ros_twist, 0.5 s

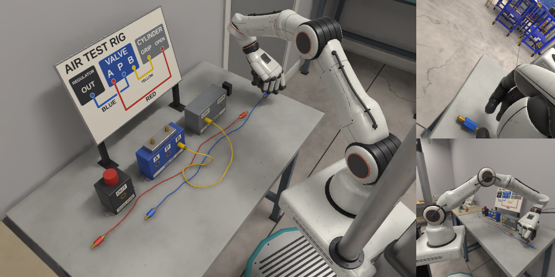R 625 -100 37, 0 1 -100, -92 -39 0, 14, tips 24 41 155, 25 92 156, 9 62 105, -14 57 94, -31 55 85. Base. Camera -209 670 957, 58 -34 -74, -51 -86 0

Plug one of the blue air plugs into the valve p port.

twist: {linear: {x: 0.007, y: -0.009, z: -0.040}, angular: {x: 0.00, y: 0.00, z: 0.00}}
gripper: {position: 0.006}
thumb: {thumb_x: 0.001, thumb_y: 0.010, thumb_z: 0.000}
index: {index_x: 0.003, index_y: -0.014, index_z: 0.001}
middle: {middle_x: 0.000, middle_y: 0.000, middle_z: 0.000}
ring: {ring_x: 0.000, ring_y: 0.000, ring_z: 0.000}
little: {little_x: 0.000, little_y: 0.000, little_z: 0.000}
cmd_vel: {linear: {x: 0.000, y: 0.000}, angular: {z: 0.000}}
